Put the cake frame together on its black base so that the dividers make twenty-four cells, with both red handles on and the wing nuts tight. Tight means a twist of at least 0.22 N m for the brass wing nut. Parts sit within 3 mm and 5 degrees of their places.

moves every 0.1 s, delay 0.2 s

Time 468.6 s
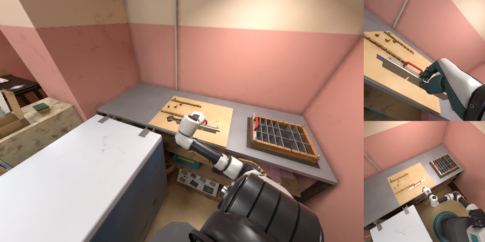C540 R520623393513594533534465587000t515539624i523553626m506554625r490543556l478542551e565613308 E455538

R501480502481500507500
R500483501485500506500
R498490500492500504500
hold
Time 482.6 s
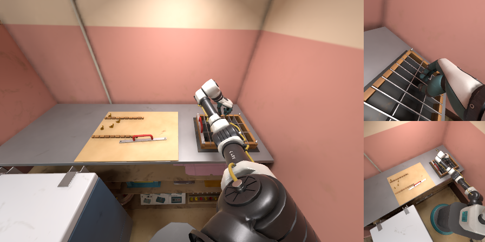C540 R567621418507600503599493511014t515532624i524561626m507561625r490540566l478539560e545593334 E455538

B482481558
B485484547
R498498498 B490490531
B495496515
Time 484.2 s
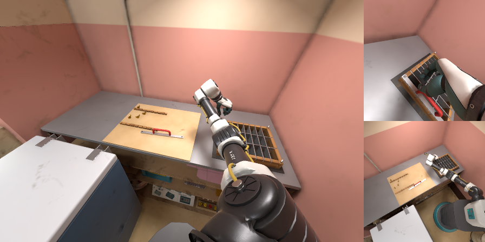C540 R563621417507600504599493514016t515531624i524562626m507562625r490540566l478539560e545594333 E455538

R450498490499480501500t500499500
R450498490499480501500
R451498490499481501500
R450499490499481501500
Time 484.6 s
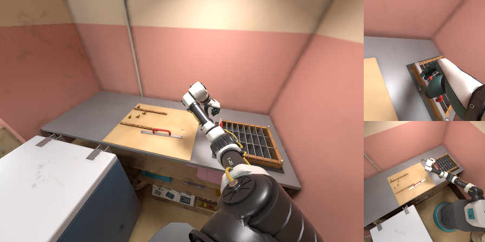C540 R543621413505600504591494541023t515528624i524566626m507565625r490540566l478539560e543602329 E455538

R450498491499481501500
R451498491499481501500
R451498491499481501500
R451498490499481501500
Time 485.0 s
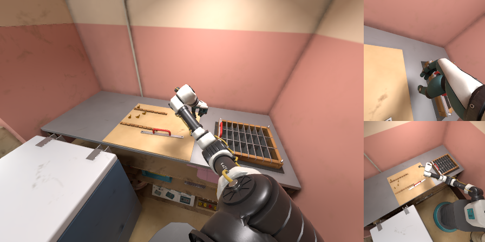C540 R523621410503600503577496564023t515528624i524566626m507565625r490540566l478539560e534608326 E455538

R451498490499481501500
R451498490499481501500
R451498490499481501500
R450499490499480501500
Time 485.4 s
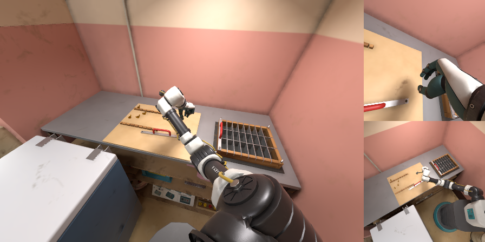C540 R502621406501600502557498582023t515528624i524566626m507565625r490540566l478539560e522611322 E455538

R451498491499481500500
R452501491499481500500
R461510492500485500500
R472521493500489501500
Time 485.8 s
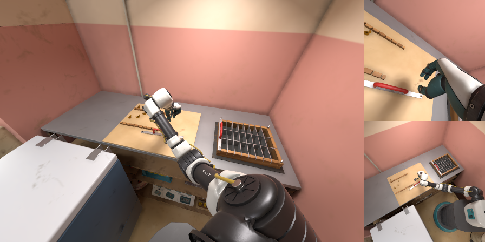C540 R480621402501600500529499596023t515528624i524566626m507565625r490540566l478539560e506612318 E455538

R486529496500494501500
R496529498
R500519498
hold
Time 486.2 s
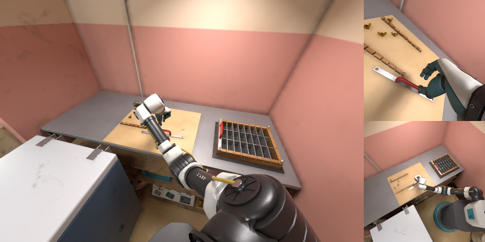C540 R470629401500600500516500599023t515528624i524566626m507565625r490540566l478539560e504615314 E455538

hold
hold
hold
hold
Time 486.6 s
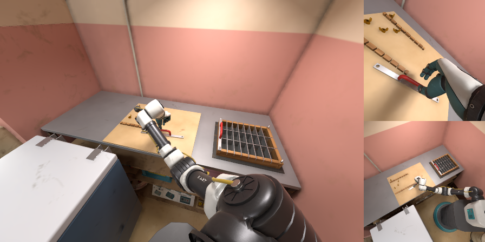C540 R470634400500600500516500599023t515528624i524566626m507565625r490540566l478539560e505617312 E455538

R501498500
hold
hold
hold
hold
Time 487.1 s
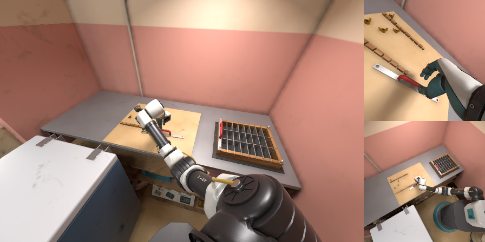C540 R470634401500600500516500599023t515528624i524566626m507565625r490540566l478539560e505617313 E455538

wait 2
R498504498
R496510497
R497514497499500499500
R499512498
R500511498500500500500
R500511498
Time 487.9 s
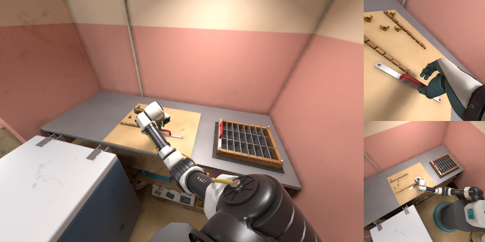C540 R469638400500600500516500599023t515528624i524566626m507565625r490540566l478539560e504617311 E455538

hold
R500501499
hold
Rt500505500i500494500m500495500
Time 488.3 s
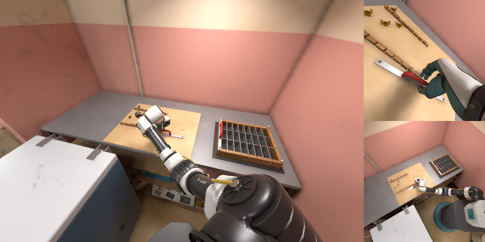C540 R469643400500600499516501599023t515528624i524566626m507565625r490540566l478539560e505619310 E455538

hold
Rt500505500i500494500m500494500
Rt500504500i500494500m500494500
Rt500504500i500494500m500494500
Rt500501500i500497500m500499500
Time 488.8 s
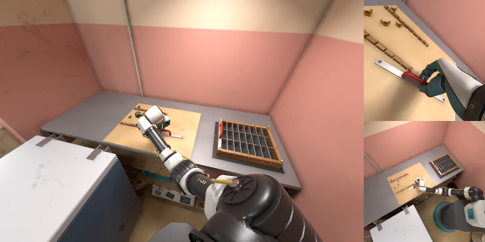C540 R469643400500600500516500599013t515532624i524560626m507560626r490540566l478539560e505619310 E455538

Rt501507498i499497498m499497498r500500499l501500499
Rt501515495i498494497m499494496r500500497l501500497
Rt502519493i498492496m499492495
Rt502517494m500492496r500500497l501500497
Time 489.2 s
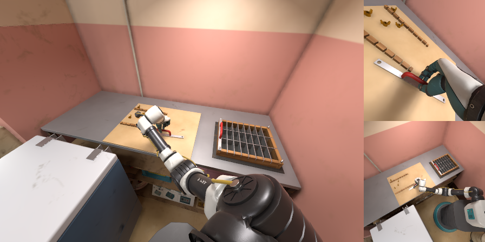C540 R469643400500600500516500599010t515533625i524557626m507558626r490540566l479539559e505619310 E455538

Rt502517494i499491497r500500497
Rr500500497l500500498
Rr500500497l500500498
hold
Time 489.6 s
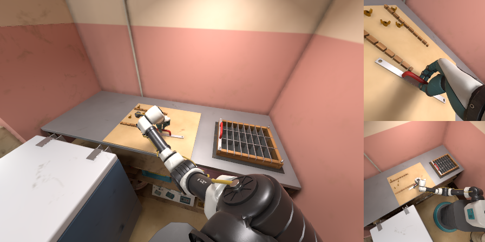C540 R469643400500600500516500599008t515535624i524557625m507557625r490540562l479539556e505619310 E455538

Rr500501497l500501498
R500496499
R500490499
R500481499r499501499l500501499
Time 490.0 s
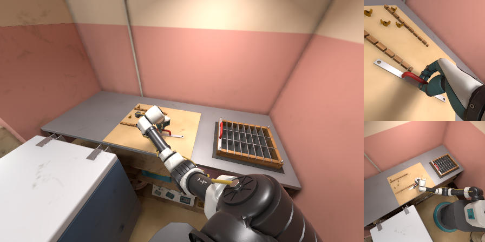C540 R469643400500600500516500599008t515535624i524557625m507557625r491541558l479540553e505619310 E455538

R500471498
R500463498
R500456499r500501499l500501499
R500453499
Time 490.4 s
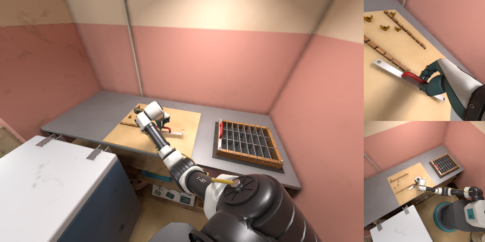C540 R469635400500600500516500599008t515535624i524557625m507557625r490541557l478541552e504617312 E455538

R500451499
R500455498
R500470499
R500487499
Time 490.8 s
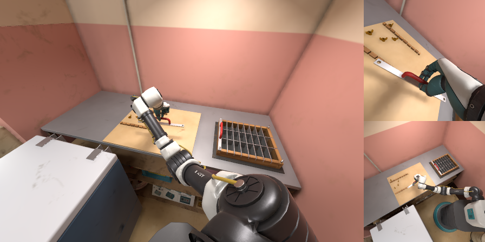C540 R469617400500600500516500599008t515535624i524557625m507557625r490542556l478542551e501611317 E455538

R500497498
hold
hold
hold
hold
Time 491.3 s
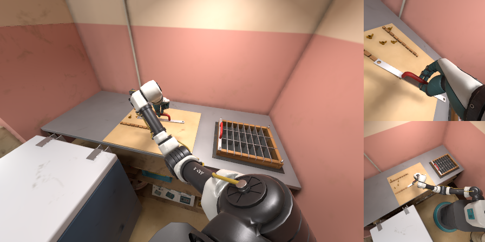C540 R469612400500600500516500599008t515535624i524557625m507557625r490542556l478542551e499608319 E455538

B502501495
B506501486
B510502475
B513503465
B517504455
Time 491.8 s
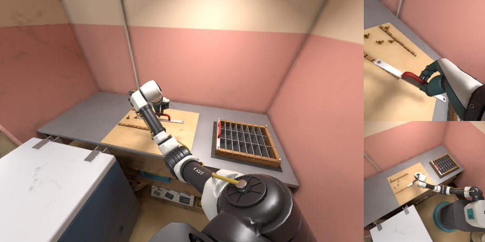C539 R469612400500600500516500599008t515535624i524557625m507557625r490542556l478542551e498608319 E455538

B521504446
B524504439
B526505432
B528505428
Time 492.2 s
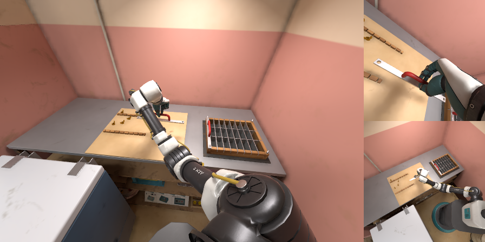C540 R469612400500600500516500599008t515535624i524557625m507557625r490542556l478542551e497608318 E455538

B530505423
B531505420
B532506418
B532506419
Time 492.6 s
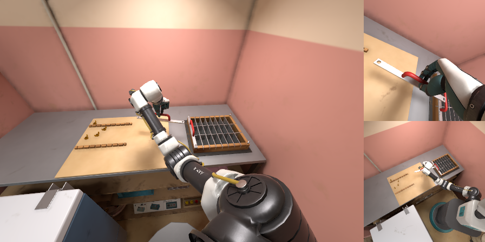C540 R469612400500600500516500599008t515535624i524557625m507557625r490542556l478542551e497608318 E455538

B531505420
B530505422
R501498499 B528505426
B526505432
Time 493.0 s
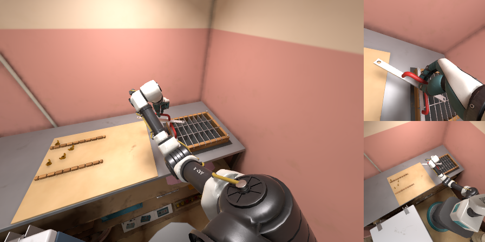C540 R469612400500600500516500599008t515535624i524557625m507557625r490542556l478542551e498608318 E455538

B524504438
B521504446
B518504454
B514503463
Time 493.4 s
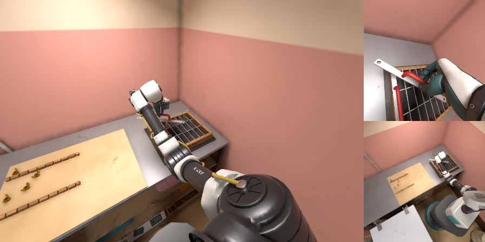C540 R469612400500600500516500599008t515535624i524557625m507557625r490542556l478542551e498608318 E455538

B510502474
B506501484
B502501493
hold
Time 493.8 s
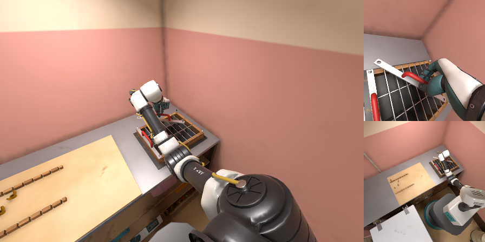C540 R469612400500600499516501599008t515535624i524557625m507557625r490542556l478542551e499608318 E455538

hold
hold
hold
hold
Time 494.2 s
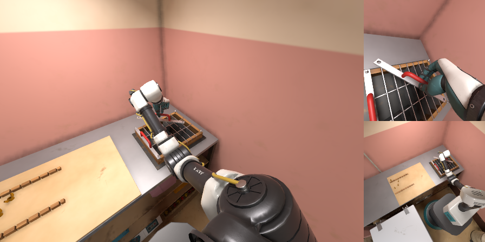C540 R469612400500600500516500599008t515535624i524557625m507557625r490542556l478542551e499608319 E455538

hold
hold
R514497506500507500500
R528498514500515500500
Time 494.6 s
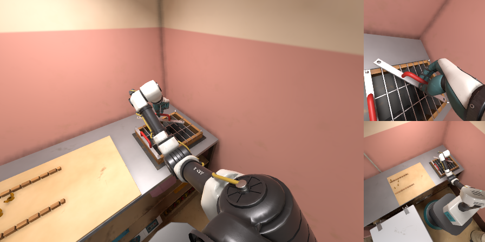C540 R469612400500600500516500599008t515535624i524557625m507557625r490542556l478542551e499608319 E455538

R536497520500519500500
R536497519500519500500
R536497519500519500500
R535498518500518500500
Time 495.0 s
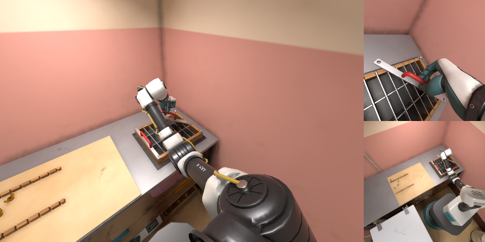C540 R480612407500600499535501594008t515535624i524557625m507557625r490542556l478542551e503606322 E455538

R535497518501519500500
R535497518501519500500
R535497518500519500500
R534499518500518500500t503518494i498491497m499492497r500501500
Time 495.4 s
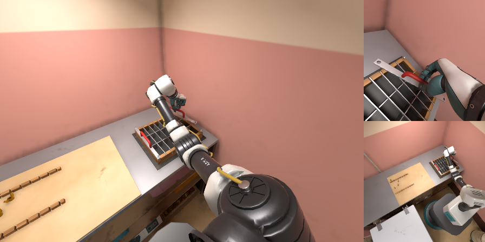C540 R494612415499600499559501581008t515535624i524557625m507557625r490542556l478542551e508601328 E455538

R528507514500515499500
R521516510501511499500
R512522505501506500500
R505522501
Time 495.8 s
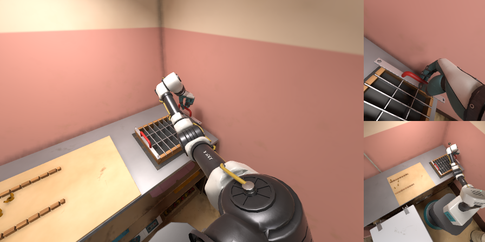C540 R506614422499600499576501565008t516535624i524557626m507558626r490543556l478542551e510593333 E455538

R500514498
R499504497
hold
hold
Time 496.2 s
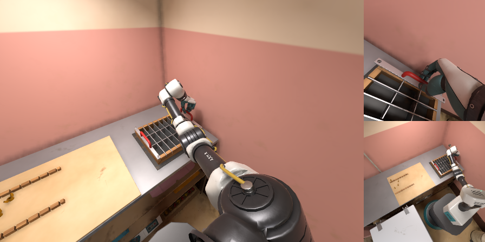C540 R508622423499600500578501562008t516535624i524557626m507558626r490543556l478542551e511595332 E455538

hold
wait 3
R502500499500500499500
R504503499500499498500
R505504499
